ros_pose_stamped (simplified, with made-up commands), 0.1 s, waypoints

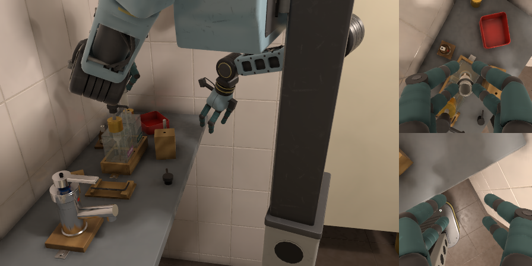R 214 -313 882, 32 -17 -93, -27 -96 9, 50, tips 19 -33 131, 19 33 131, -19 33 131, -19 -33 131. L 439 -151 1044, 23 -25 -94, -73 -69 1, 16, tips 19 16 131, 19 -16 131, -19 -17 131, -19 17 131. Base. Camera -150 623 1376, 36 -81 -47, -92 -39 -2
right_pose: {position: {x: 0.2138, y: -0.3130, z: 0.8825}, orientation: {x: 0.975, y: -0.126, z: 0.172, w: 0.066}}
right_gripper: {position: 0.0503}
right_thumb: {thumb_x: 0.0186, thumb_y: -0.0333, thumb_z: 0.1308}
right_index: {index_x: 0.0186, index_y: 0.0332, index_z: 0.1314}
right_middle: {middle_x: -0.0186, middle_y: 0.0333, middle_z: 0.1310}
right_ring: {ring_x: -0.0186, ring_y: -0.0333, ring_z: 0.1315}
left_pose: {position: {x: 0.4391, y: -0.1510, z: 1.0441}, orientation: {x: 0.906, y: -0.389, z: 0.155, w: 0.070}}
left_gripper: {position: 0.0156}
left_thumb: {thumb_x: 0.0186, thumb_y: 0.0160, thumb_z: 0.1313}
left_index: {index_x: 0.0186, index_y: -0.0158, index_z: 0.1311}
left_middle: {middle_x: -0.0186, middle_y: -0.0172, middle_z: 0.1310}
left_ring: {ring_x: -0.0186, ring_y: 0.0168, ring_z: 0.1313}
base: {forward: 0.0000, left: 0.0000, turn_left: 0.000}

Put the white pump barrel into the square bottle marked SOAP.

right_pose: {position: {x: 0.2138, y: -0.3125, z: 0.8826}, orientation: {x: 0.975, y: -0.123, z: 0.171, w: 0.068}}
right_thumb: {thumb_x: 0.0186, thumb_y: -0.0334, thumb_z: 0.1308}
right_index: {index_x: 0.0186, index_y: 0.0335, index_z: 0.1315}
right_middle: {middle_x: -0.0186, middle_y: 0.0335, middle_z: 0.1315}
right_ring: {ring_x: -0.0186, ring_y: -0.0335, ring_z: 0.1315}
left_pose: {position: {x: 0.4388, y: -0.1513, z: 1.0037}, orientation: {x: 0.902, y: -0.393, z: 0.164, w: 0.071}}
left_gripper: {position: 0.0158}
left_thumb: {thumb_x: 0.0186, thumb_y: 0.0159, thumb_z: 0.1315}
left_index: {index_x: 0.0186, index_y: -0.0162, index_z: 0.1312}
left_middle: {middle_x: -0.0186, middle_y: -0.0120, middle_z: 0.1293}
left_ring: {ring_x: -0.0186, ring_y: 0.0115, ring_z: 0.1297}
base: {forward: 0.0004, left: -0.0001, turn_left: 0.000}
